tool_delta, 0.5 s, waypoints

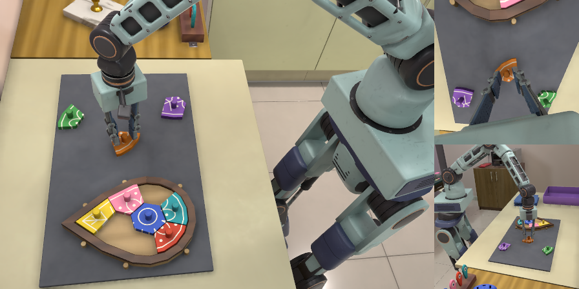R -119 779 595, 0 100 0, -87 0 -50, 30. Base. Camera 827, 10 80 60, 99 -12 0

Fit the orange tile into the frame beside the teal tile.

R500500504500500500470 B500500500
